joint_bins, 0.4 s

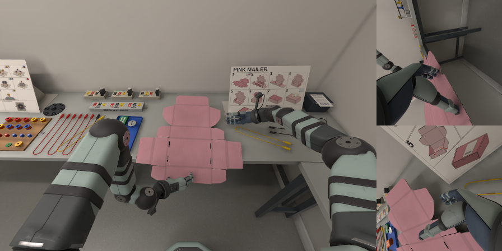R joints 91 37 60 53 12 -39 38, 684 -202 916, 16 97 -17, 52 -23 -82, 81, tips 13 -10 103, 18 89 104, 3 90 105, -11 90 102. L joints 97 -4 -2 117 -69 49 -146, 425 35 782, 74 -4 -67, 2 100 -3, 81, tips 12 11 103, 18 -89 104, 3 -90 105, -11 -90 102. Torso joints 714. Base. Head 0 47. Camera 135 -2 1447, 68 0 -73, 0 -100 0

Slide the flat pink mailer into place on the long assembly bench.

103 129 160 120 120 140 166 255 128 128 128 128 128 128 128 128 128 128 128 128 128 128 128 128 128 128 128 255 128 128 128 128 128 128 128 128 128 128 128 128 128 128 128 128 128 128
